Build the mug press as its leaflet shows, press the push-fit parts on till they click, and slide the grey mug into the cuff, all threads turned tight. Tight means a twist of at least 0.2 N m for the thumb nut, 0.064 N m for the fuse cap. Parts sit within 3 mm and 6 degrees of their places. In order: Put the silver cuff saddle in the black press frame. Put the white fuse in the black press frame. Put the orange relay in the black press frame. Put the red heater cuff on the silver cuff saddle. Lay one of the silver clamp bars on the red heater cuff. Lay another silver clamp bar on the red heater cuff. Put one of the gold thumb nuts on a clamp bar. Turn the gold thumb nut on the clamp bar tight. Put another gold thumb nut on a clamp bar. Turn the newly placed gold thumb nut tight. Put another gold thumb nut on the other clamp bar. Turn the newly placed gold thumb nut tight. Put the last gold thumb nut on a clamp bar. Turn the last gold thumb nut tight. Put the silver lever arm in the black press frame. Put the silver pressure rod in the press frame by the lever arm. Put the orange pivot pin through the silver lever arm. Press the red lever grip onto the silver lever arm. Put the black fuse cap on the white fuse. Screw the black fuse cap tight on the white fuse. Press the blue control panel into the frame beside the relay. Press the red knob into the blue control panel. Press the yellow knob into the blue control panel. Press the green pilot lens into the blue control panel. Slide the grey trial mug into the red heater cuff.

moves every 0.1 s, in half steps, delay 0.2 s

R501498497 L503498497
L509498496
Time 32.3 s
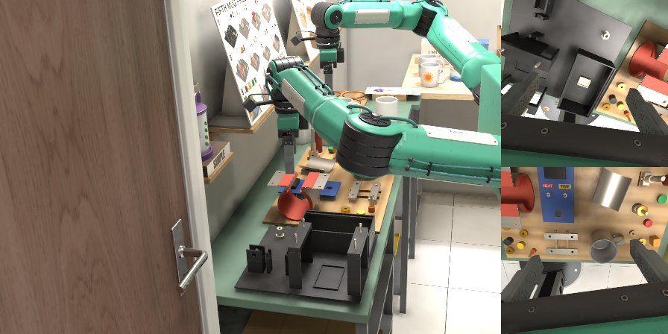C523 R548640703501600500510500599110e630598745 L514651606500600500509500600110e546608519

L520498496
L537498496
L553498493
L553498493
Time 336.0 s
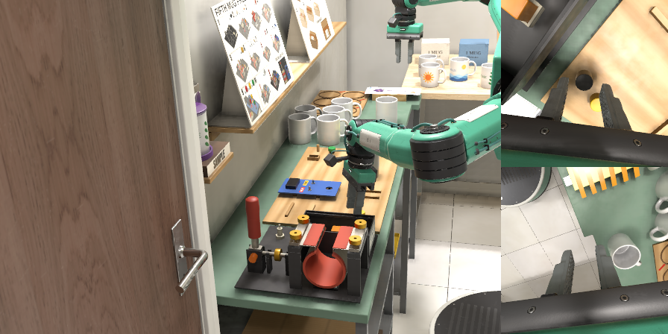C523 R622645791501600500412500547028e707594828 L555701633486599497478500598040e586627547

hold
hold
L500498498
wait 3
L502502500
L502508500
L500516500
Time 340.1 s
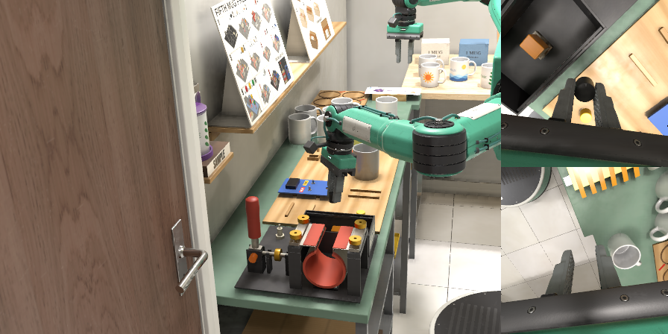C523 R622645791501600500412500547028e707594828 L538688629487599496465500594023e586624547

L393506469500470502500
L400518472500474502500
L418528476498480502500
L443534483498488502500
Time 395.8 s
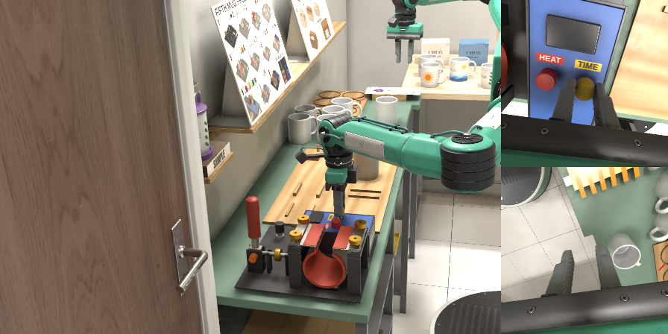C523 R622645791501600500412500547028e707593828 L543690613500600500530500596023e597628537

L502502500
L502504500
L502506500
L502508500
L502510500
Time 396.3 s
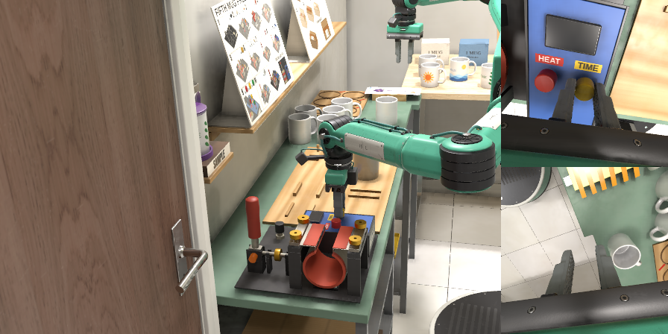C523 R622645791501600500412500547028e707593828 L543691613500600500530500596023e597629537

L502510500
L502516500
L502520500
hold
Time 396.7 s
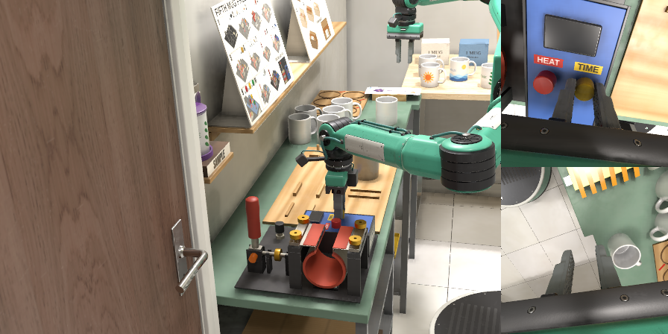C523 R622645791500600500412500547028e707593828 L543692613500600500530500596023e597629537

hold
L502514498
L502508498
L502504498
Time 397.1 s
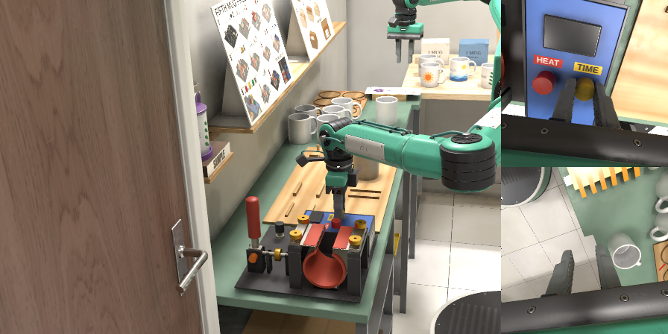C523 R622645791500600500412500547028e706593828 L543692613500600500529500596023e597629538

L502500498
L502498498
L502494500
hold
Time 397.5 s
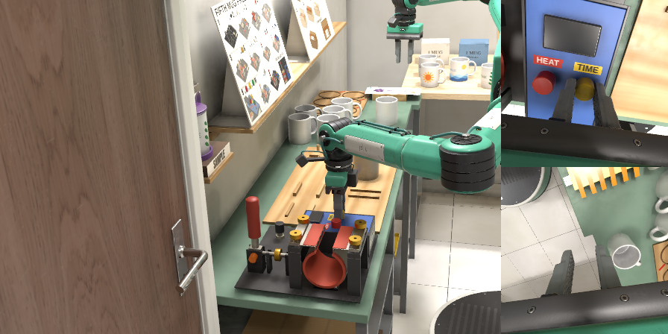C523 R622645791501600500412500547028e707593828 L543692613500600500530500596023e597629537

hold
L502496500
L502498500500500500513
hold
hold
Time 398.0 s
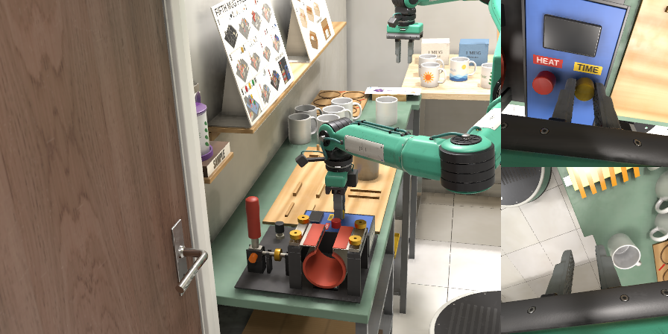C523 R622645790501600500412500547028e707593828 L543692613500600500530500596023e597629537

hold
L502496500
L502488500
L502476500
L502462502
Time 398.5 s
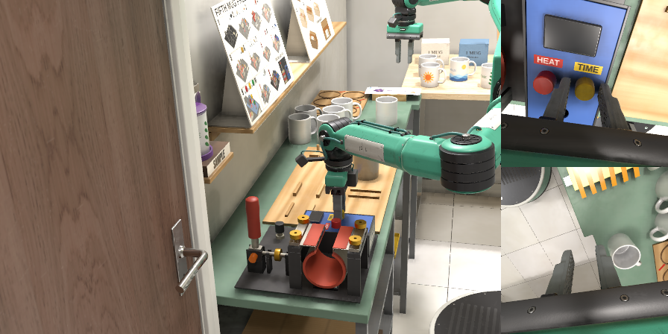C523 R622645791501600500412500547028e707593828 L543692613500600500530500596036e597629537

L503458510500500500506
L504470536e476482519
L506486566
L508500596
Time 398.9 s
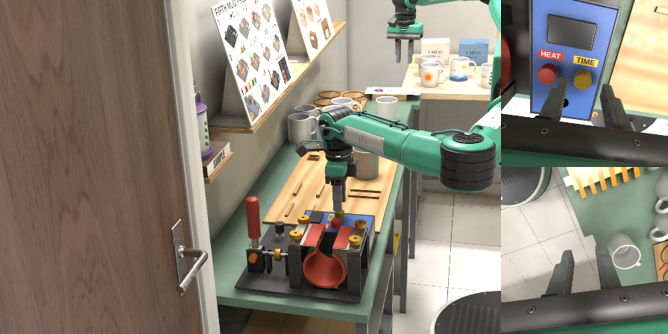C523 R622645790501600500412500547028e707593828 L543685615500600501530499596042e597628537

L510512618
L512516628
L512514630e415484599
L512512630e422486602
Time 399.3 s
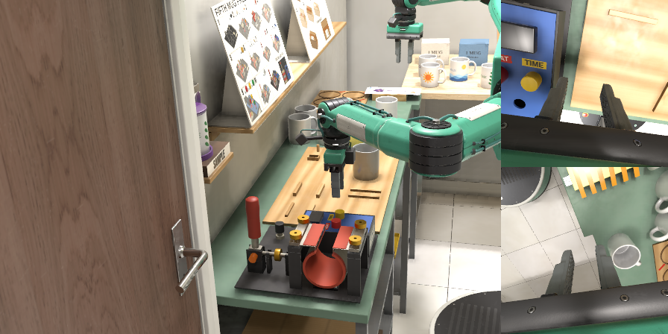C523 R622645791501600500412500547028e707593827 L545686635500600500530500596042e584624548

L512512630e429490607
L512516628e435500613
L510514628e444498616
L510514630
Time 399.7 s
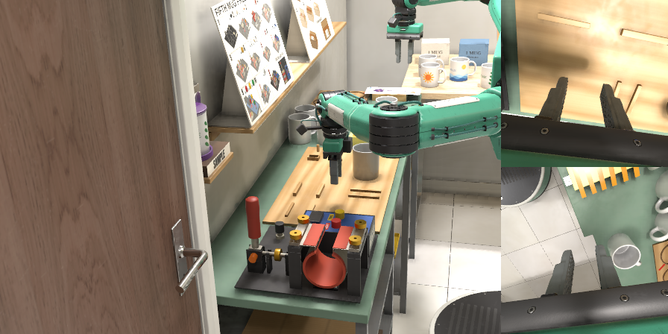C523 R622645791501600500412500547028e707593827 L547689662500600500529500596042e568622569

L510512628
L512514628502502502500
L511514626e477508624
L512514628e486506629
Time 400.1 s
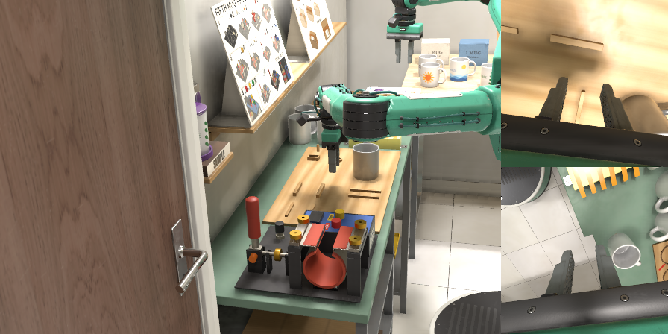C523 R622645791501600500412500547028e707593827 L549692689500600500529500596042e558622595

L510514628e493512628
L510514628e502518629
L509512626e510520632
L509514626e520520627
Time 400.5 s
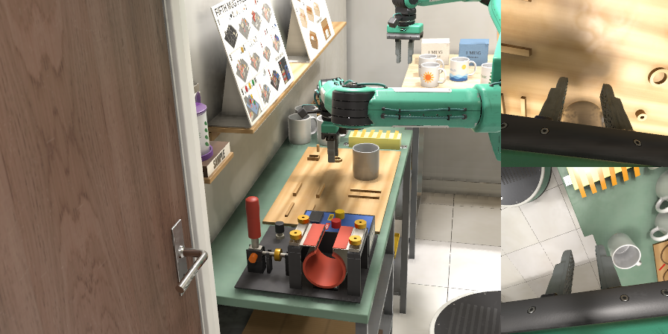C523 R622645791501600500412500547028e707594827 L551695716500600500530500595042e554624621

L509514626
L509514622
L508512614
L504510584
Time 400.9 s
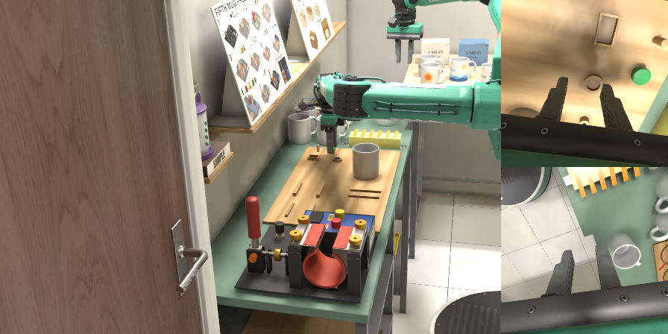C523 R622645791501600500412500547028e707593827 L553698743500600500530500595042e558628648

L503504554e530506563
L499500522e516502530
L499496506
hold
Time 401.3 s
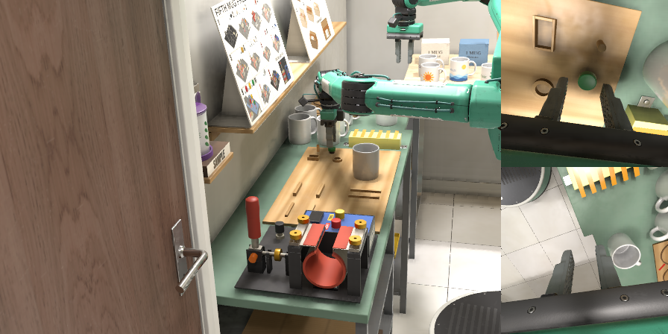C523 R622645791501600500412500547028e707593827 L555701760500600500530500595042e566632667

hold
L502502498
L504506498
L503512496
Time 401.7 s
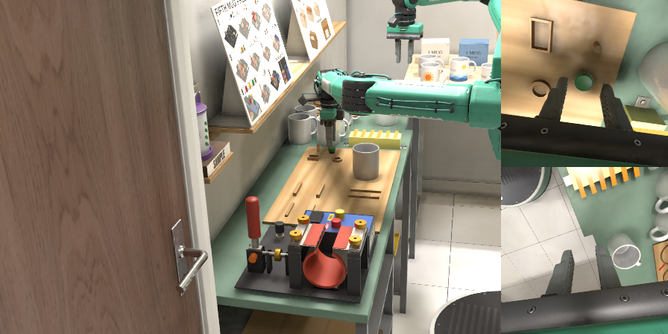C523 R622645791501600500412500547028e707593827 L554701760500600501530500595042e567632668

L503516496
L502518498
L502518498
L502514498
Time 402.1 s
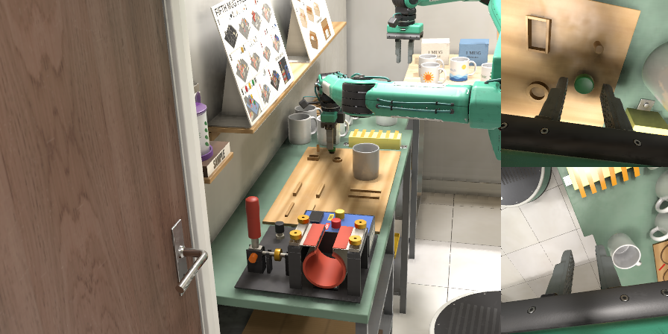C523 R622645791501600500412500547028e707593827 L555704760500600501530500595042e567633668

L502508498
L502502498
hold
L502498498500498500460
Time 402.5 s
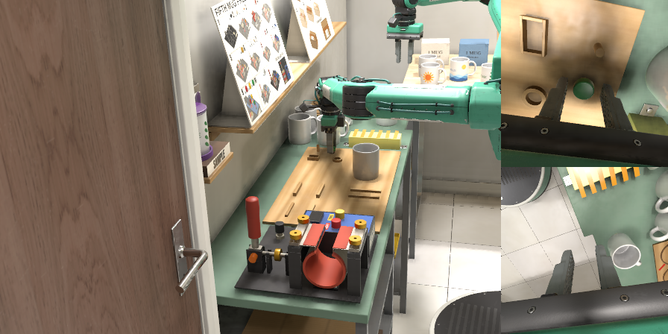C523 R622645791501600500412500547028e707593827 L555707760500600500530500595042e567635668

L502498498500498500460
L502498498500500500464
hold
hold
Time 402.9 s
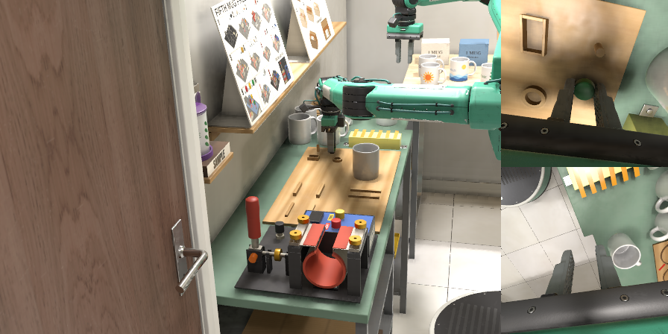C523 R622645791501600500412500547028e707593827 L555707760500600500529500596025e567635668

hold
hold
hold
L501496496
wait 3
L502488498
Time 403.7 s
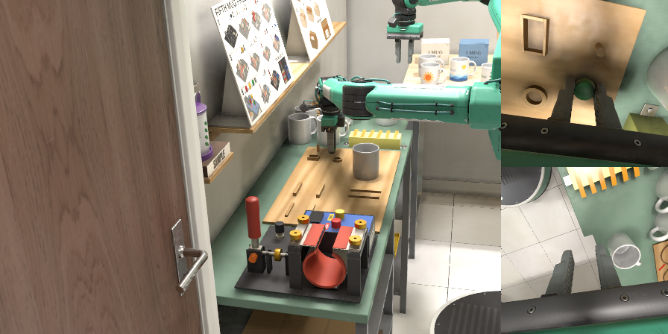C523 R622645791501600500412500547028e707593827 L555706760500600500530500595024e567635668

L502476498
L502460498
L501450496
L501452496e500474502
Re496494499 L500466498e502478504
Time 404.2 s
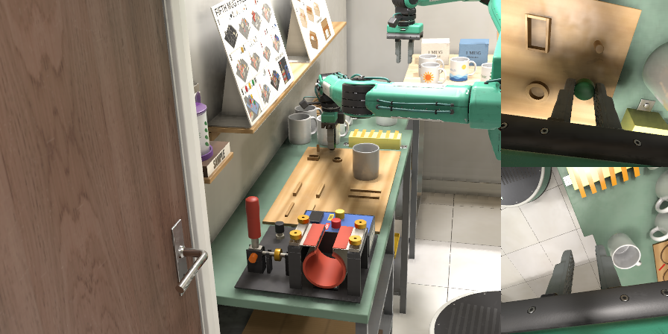C523 R622645791501600500412500547028e707593827 L555702760500600500530500595024e567633668

L502484498
L502494498
hold
hold
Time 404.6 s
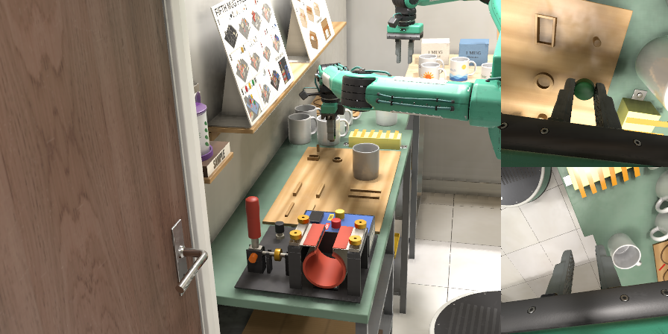C523 R622645791501600500412500547028e707593827 L555696760500600500530500595024e566629667

L502496480
L501496458
L499494424
L500492397
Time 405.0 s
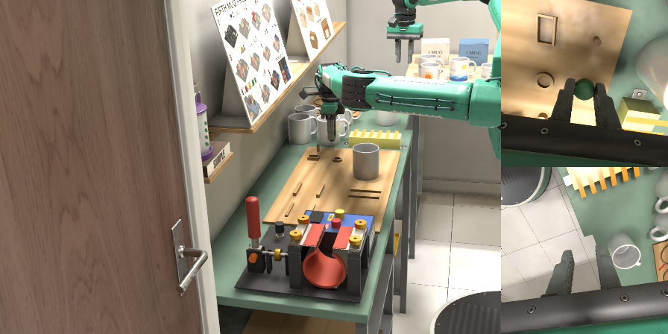C523 R622645791501600500412500547028e707593827 L555695759500600500530500595024e566628666

L499490379e462486388
Re496506502 L501490373e470482383
L502492371e477482382
L502492371
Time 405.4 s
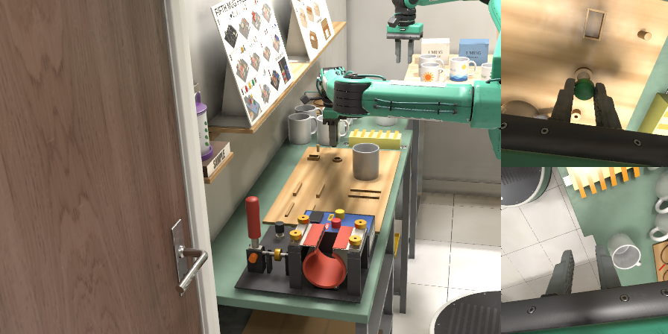C523 R622645791501600500412500547028e707592827 L555694740499600501530499595024e558626647

L500490371
L500492371
L500492371e509490376
L500492371e517488377
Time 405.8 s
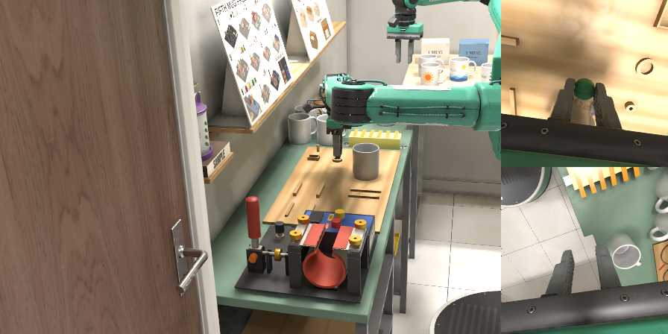C523 R622645791501600500412500547028e707593828 L555693714499600501530499595024e554623621

L500490371
L500492371
L500492369
L500492369e550500383
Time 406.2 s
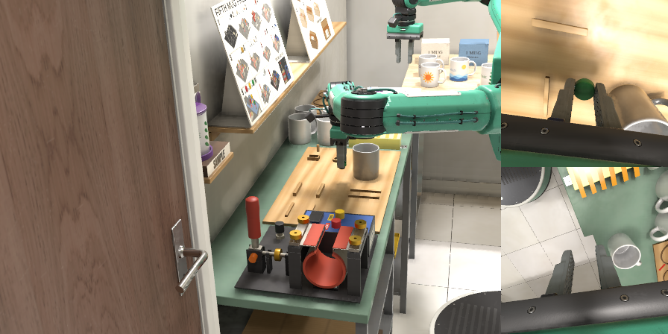C523 R622645791501600500412500547028e707594828 L555691688499600501530499595024e558621595

L502492371e559500386
L503492373e567508387
L501492373e575514390
L498492371e584514395
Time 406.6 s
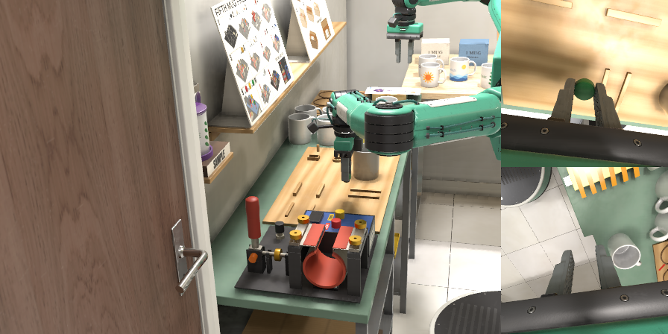C523 R622645791501600500412500547028e707594828 L554690661499600501530499595024e568622569

L501492373e589512404
L503492373
L501490373
L501492377
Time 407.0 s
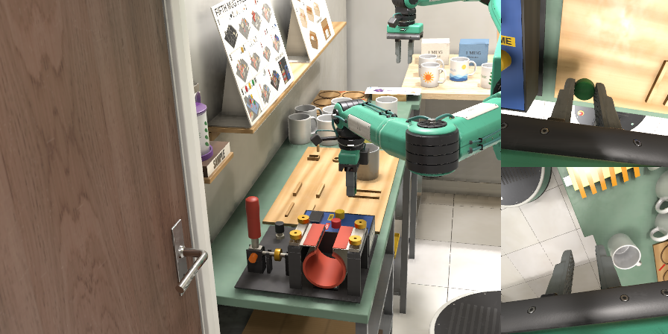C523 R622645791501600500412500547028e707594828 L554689635500600501530499595024e586625547

L501500393
L502506417
L502510449
L501510478
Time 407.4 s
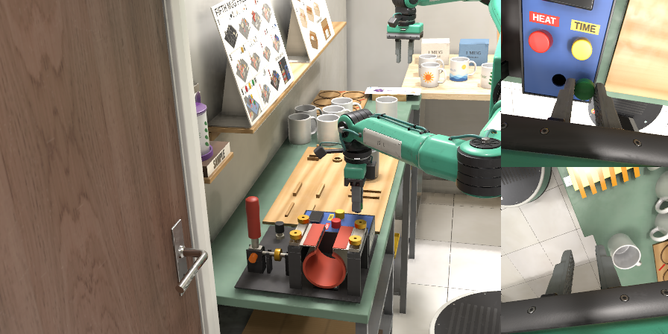C523 R622645790501600500412500547028e707594828 L554688610500600501530499595024e606630532

L501506494
hold
hold
hold
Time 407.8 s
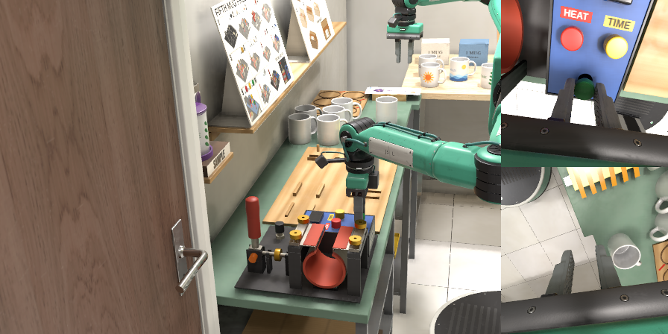C523 R622645791501600500412500547028e707594828 L554690603500600501530500595024e611631529

hold
L500498502
L500498504
hold
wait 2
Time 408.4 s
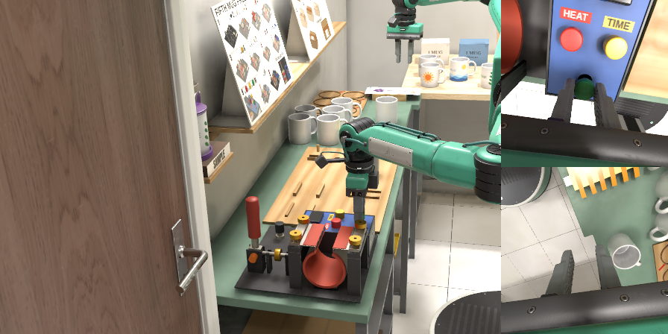C523 R622645790501600500412500547028e707594828 L554690604500600501530500595024e611631529

L502502500500500502500
L502504500
L502504500
L502504500
L502506500
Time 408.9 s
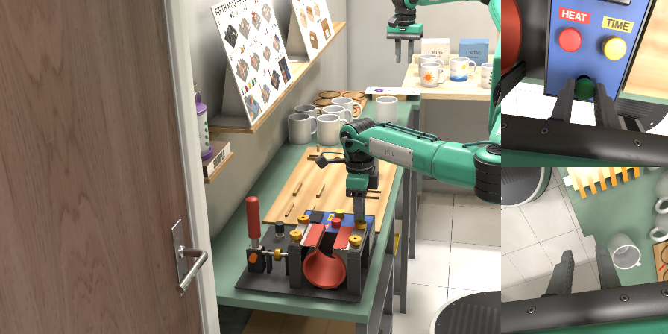C523 R622645790501600500412500547028e707594828 L554690604499600501530500595024e611631529

L502508500
hold
hold
hold
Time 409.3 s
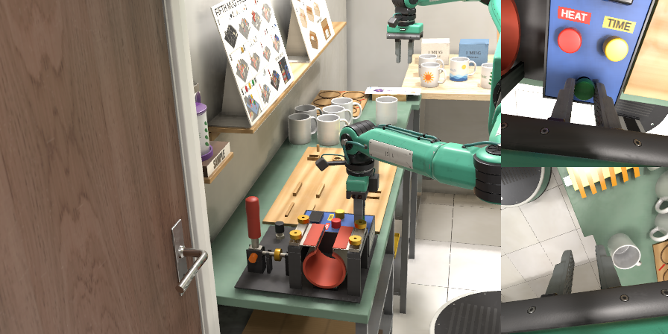C523 R622645790501600500412500547028e707594828 L554692604499600501530500595024e611631529

L502502500
L502504500
L502508500
L502508500
L502508500
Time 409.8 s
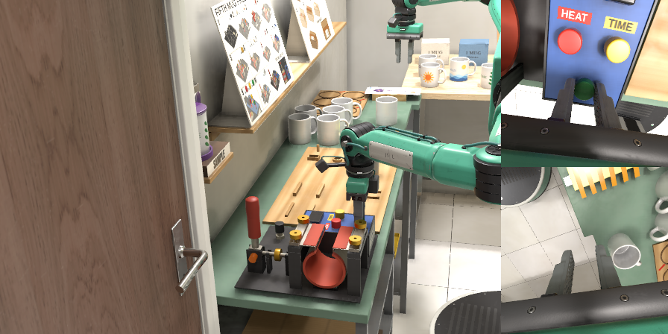C523 R622645790501600500412500547028e707594828 L554693604499600501530500595024e611632529

L504510501
L504516501
L504518501
L504518501
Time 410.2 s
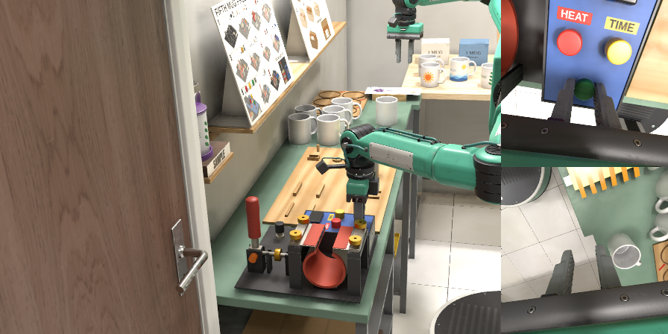C523 R622645791501600500412500547028e707593828 L554694604498600500530500595024e611632529

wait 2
L504514502
L504508502
L504504501
L504502501
L504498501
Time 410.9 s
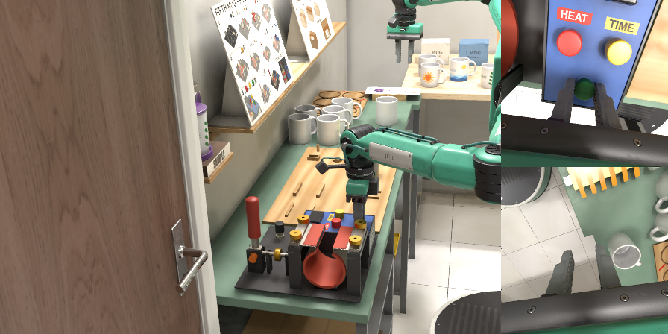C523 R622645791501600500412500547028e706594828 L554694603498600500530500595024e610632529

L504496501
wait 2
L504498501
L504498501502500500514
hold
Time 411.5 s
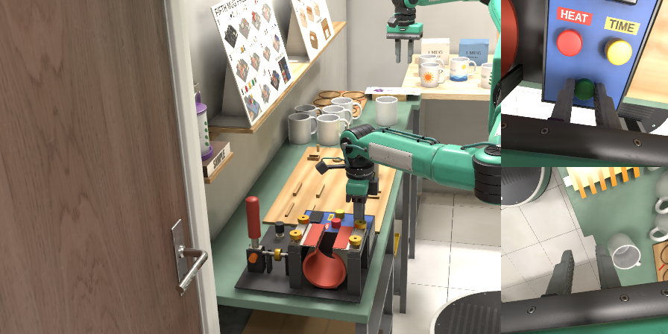C523 R622645790501600500412500547028e707594828 L554694603499600500530500595024e611632529

hold
hold
hold
L502490500
L502480500
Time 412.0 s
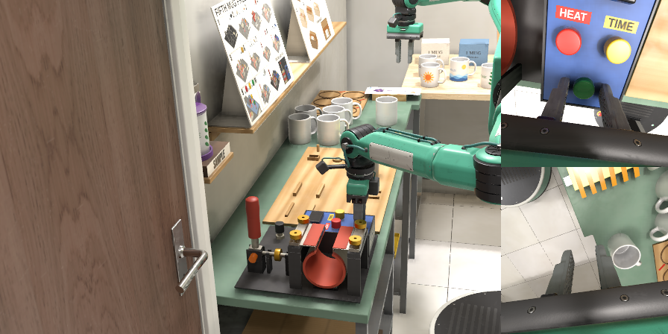C523 R622645791501600500412500547028e707594828 L554694604499600501530500595038e611632529

L503468506
L504464518498502500496
L508466545498506498500
L511472573500508498500
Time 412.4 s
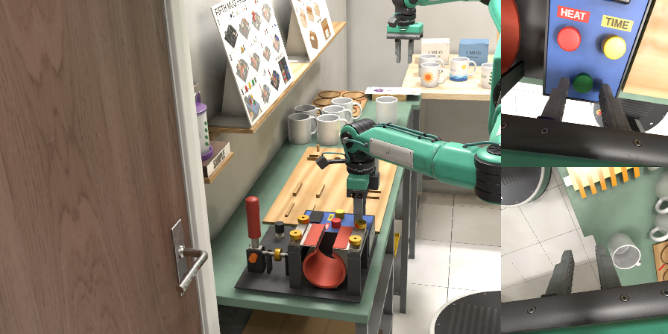C523 R622645790501600500412500547028e707594828 L554690604499600501530499595038e611631529

L514474599500512498500e420474550
L520476612500514496500e407466564
L521474620500514496500e401460579
L521476620500514496500
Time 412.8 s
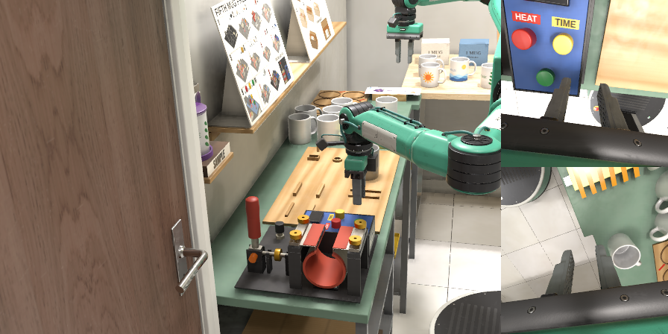C523 R622645790501600501412500547028e707593828 L556684621500600500537500593034e600628535

L519476621500516498500
L521478620500518496500
L521482620498524496500
L521488618497530494500e426474620
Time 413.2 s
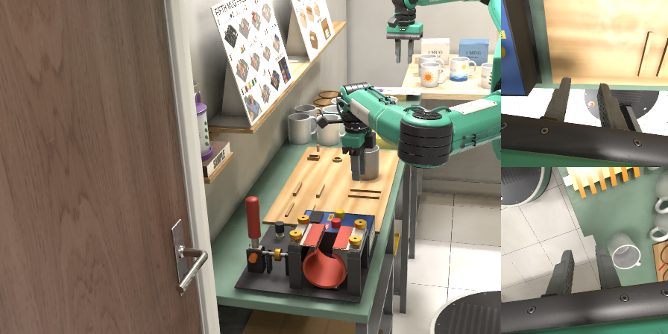C523 R622645791501600500412500547028e707593828 L560679646503600498547500589034e580621553

L521494620497534494500e433478629
L521498618495538493500e442484634
L521498618495540493500e451494639
L521498618495540493500e461498644
